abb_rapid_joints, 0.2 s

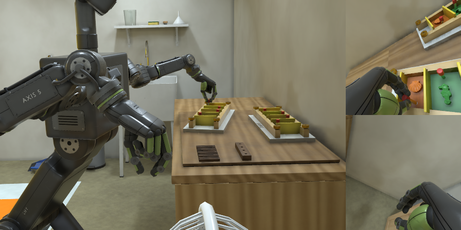R joints 142 104 -116 117 84 -80 10, 369 -454 187, 0 0 -100, 100 9 0, 14, tips 15 32 124, 24 61 126, 7 62 125, -10 40 66, -21 39 60. L joints 130 108 -107 56 82 -67 -22, 247 804 99, 1 -2 -100, -85 -52 0, 4, tips 16 -38 124, 24 -57 125, 7 -58 125, -10 -43 56, -22 -42 51. Torso joints 403. Base. Camera 624 -1144 445, -27 94 -21, 96 27 -3
T_ROB_R: MoveAbsJ [141.5,104.1,-116.1,116.9,84.2,-80.1,9.9], vmax, fine, tool0;
T_ROB_R: g_MoveTo 14.1;
T_ROB_R: Set_thumb [14.8,32.4,124.1];
T_ROB_R: Set_index [23.7,61.3,125.7];
T_ROB_R: Set_middle [6.6,61.7,125.3];
T_ROB_R: Set_ring [-9.5,39.9,66.0];
T_ROB_R: Set_little [-21.4,38.8,59.6];
T_ROB_L: MoveAbsJ [130.3,107.7,-107.5,56.4,82.2,-66.7,-21.6], vmax, fine, tool0;
T_ROB_L: g_MoveTo 4.0;
T_ROB_L: Set_thumb [15.7,-38.5,123.7];
T_ROB_L: Set_index [23.5,-56.6,124.9];
T_ROB_L: Set_middle [7.0,-58.3,125.0];
T_ROB_L: Set_ring [-10.4,-42.7,56.0];
T_ROB_L: Set_little [-21.8,-41.8,51.1];
Set_torso [403.5];
Set_base [0.0,0.0,0.0];

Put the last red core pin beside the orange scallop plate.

T_ROB_R: Set_thumb [14.8,32.5,124.1];
T_ROB_R: Set_index [24.4,61.6,125.7];
T_ROB_R: Set_middle [6.6,62.1,125.4];
T_ROB_R: Set_ring [-9.6,39.9,65.5];
T_ROB_R: Set_little [-21.2,38.7,59.6];
T_ROB_L: MoveAbsJ [130.2,109.2,-107.5,58.5,81.4,-64.9,-21.2], vmax, fine, tool0;
T_ROB_L: g_MoveTo 0.0;
T_ROB_L: Set_thumb [17.3,-56.0,116.5];
T_ROB_L: Set_index [22.1,-47.6,121.5];
T_ROB_L: Set_middle [5.8,-45.5,118.3];
T_ROB_L: Set_ring [-10.6,-43.0,55.8];
T_ROB_L: Set_little [-21.4,-41.8,51.1];
